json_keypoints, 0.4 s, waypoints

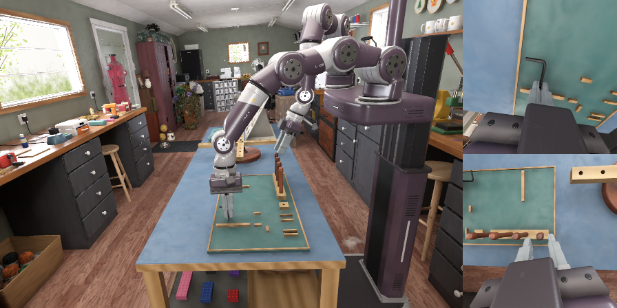R 358 74 136, 43 7 -90, 18 -98 0, 32. L 550 363 39, 0 10 -100, -100 -6 0, 5. Base. Camera 466 1061 484, 8 -94 -34, -100 -6 -7
{"right": {"points": [307.1, 65.3, 244.5, 353.7, 99.8, 136.2, 363.0, 48.2, 136.4]}, "left": {"points": [550.3, 351.5, 158.4, 537.6, 362.7, 39.0, 562.1, 364.2, 39.0]}, "base": [0.0, 0.0, 0.000]}

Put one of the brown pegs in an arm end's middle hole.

{"right": {"points": [332.3, 68.8, 190.0, 379.2, 104.2, 82.1, 388.5, 52.6, 82.0]}, "left": {"points": [550.7, 350.2, 140.9, 540.3, 362.4, 21.5, 560.3, 363.7, 21.6]}, "base": [0.0, 0.1, 0.000]}
